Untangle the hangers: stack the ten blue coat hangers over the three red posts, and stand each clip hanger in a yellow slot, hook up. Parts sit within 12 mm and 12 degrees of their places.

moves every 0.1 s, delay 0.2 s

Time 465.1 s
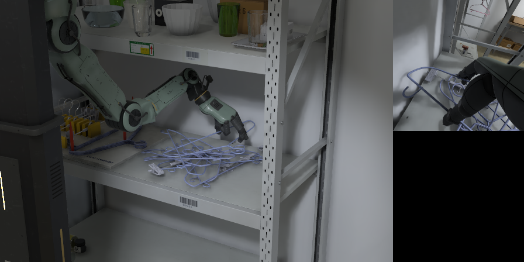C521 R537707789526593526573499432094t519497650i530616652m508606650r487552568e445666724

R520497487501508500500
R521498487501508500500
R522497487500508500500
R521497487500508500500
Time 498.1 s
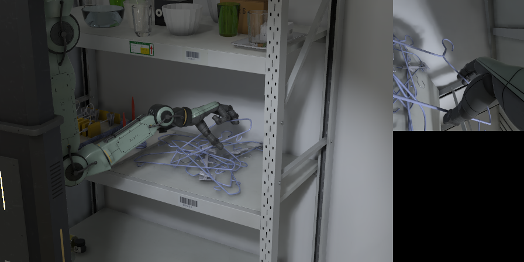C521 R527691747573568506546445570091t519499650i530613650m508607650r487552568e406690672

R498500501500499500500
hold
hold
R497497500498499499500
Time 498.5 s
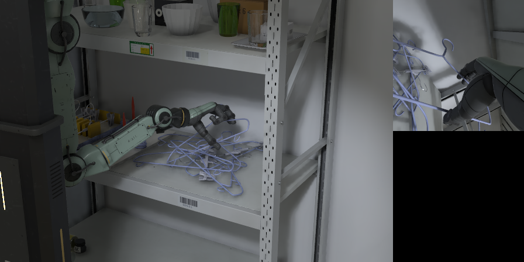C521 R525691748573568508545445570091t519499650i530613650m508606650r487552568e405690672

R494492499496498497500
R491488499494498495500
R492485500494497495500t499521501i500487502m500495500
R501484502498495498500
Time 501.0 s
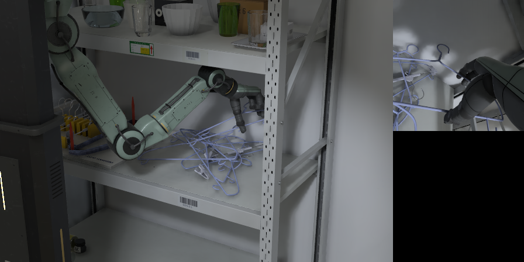C521 R550682755534594505564473572089t518500650i531613650m508603650r487552568e448678693

R494504508499497493500
R487507510502496491500
R482509509505495491500t502519501i498482502
R479509505508496494500
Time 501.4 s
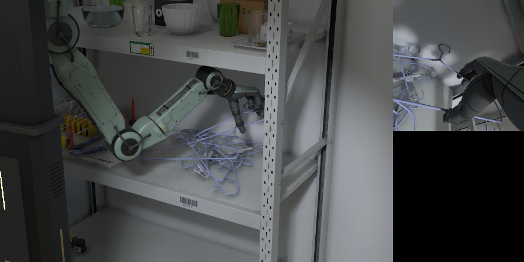C521 R549683758541591505559469575089t521501650i530615650m508603650r487552568e443680692

R478509502510497497500
R477510500512498499500t501518501i499483501m500497499
R477510500512498500500
R478509501511497500500
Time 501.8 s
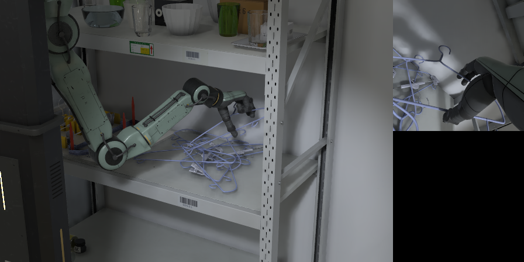C521 R540687760547586519552455573088t521501650i530614650m508603650r487552568e430686685

R479506503509497499500
R485497507503497499500
R491488511497498499500
R498485508494500502500t502519501i499485502m500500501
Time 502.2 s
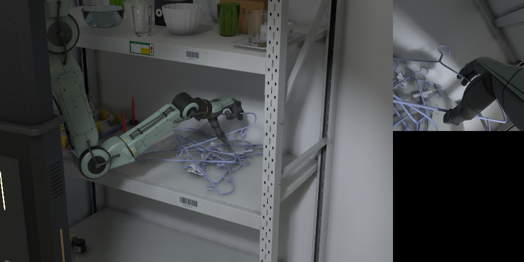C521 R530690762547582533548445568088t520500650i530613650m508601649r487552568e421688680

R503487501494503505500
R511490493498504507500
R516494490502504508500
R516497492504503506500
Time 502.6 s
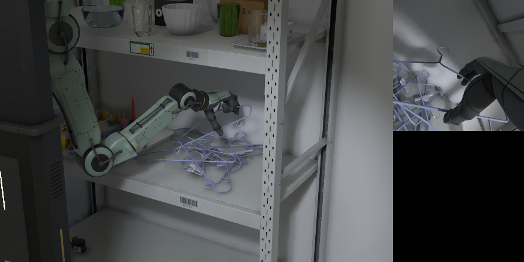C521 R530684764545586526551452571088t519501650i530614650m508602650r487552568e427687685

R512498496504501503500
R505499498503500501500
R501499500
hold
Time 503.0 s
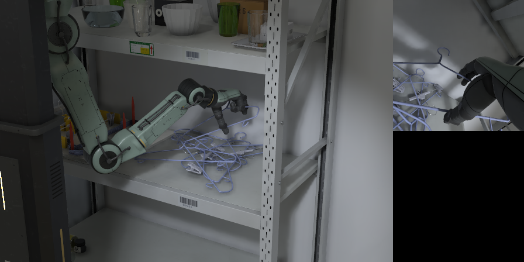C521 R536683761539588529557453567088t519501650i530615650m508602650r487552568e431685685

hold
R502500499505500500500
R505500498510501501500
R511498494511502506500
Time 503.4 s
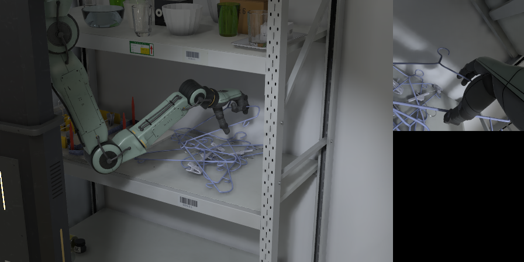C521 R536683761539587531557451566088t519501650i530615650m508602650r487552568e431686684

R516494491510503511500
R517493491507502513500
R514495495503501512500
R507497498500500508500
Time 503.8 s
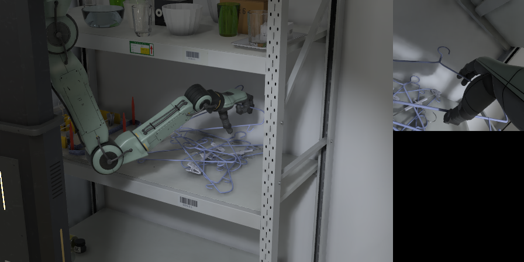C521 R541681759531585543565448556088t519501650i530615650m508602650r487552568e436684684

hold
R499499500500500500500
hold
R499500500
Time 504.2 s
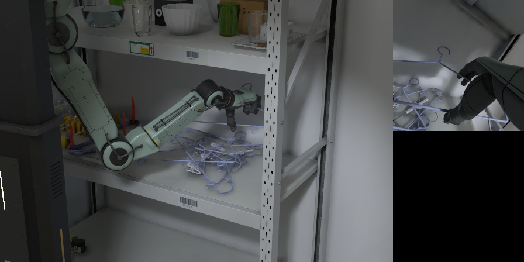C521 R543681758522587544569454556088t519501650i530615650m508602650r487552568e440683685

R495503500499499500500
R489507500498498501500
R477515500496495503500
R466522499494492504500
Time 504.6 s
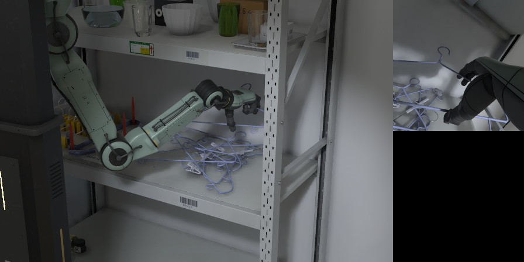C521 R542682758522588543569455557088t519501650i530615650m508602650r487552568e439683684

R458527499492490505500
R455529499491489506500t501518501i500483501m500499499
R455530499491489506500
R456529499492490506500
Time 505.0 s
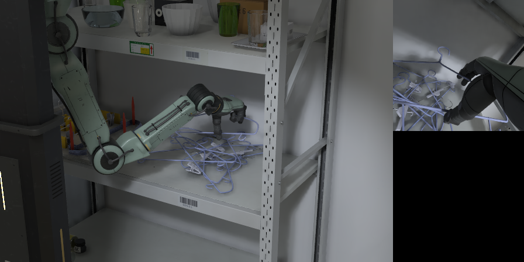C521 R525692757511593536564465569088t519501650i530615650m508602650r487552568e430686682

R456529498492490506500
R456529499492490506500
R466528499493492505500
R479525500495494504500
